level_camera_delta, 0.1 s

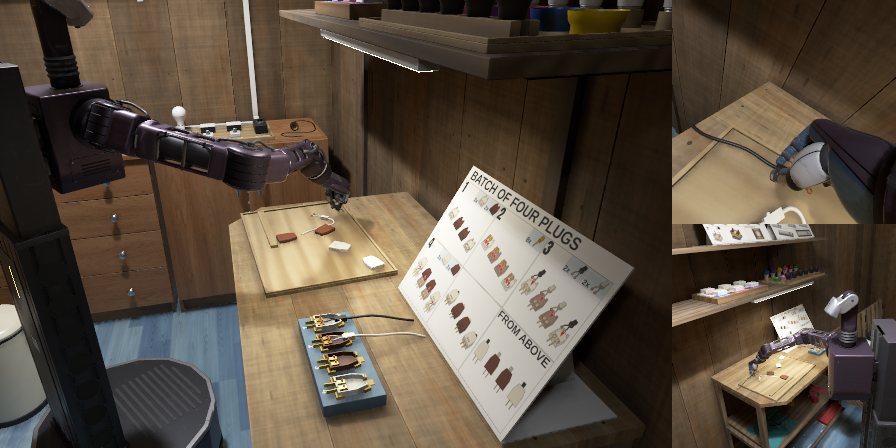R -10 545 1296, -7 97 22, 97 1 24, 0, tips 13 31 105, 13 49 106, 6 37 56, -9 35 50, -18 34 45. Base. Camera 587, -1 42 91, 100 2 0

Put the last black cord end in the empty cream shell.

R500493499t501507498i501492498m500500500r500500500l500500500 B500500500
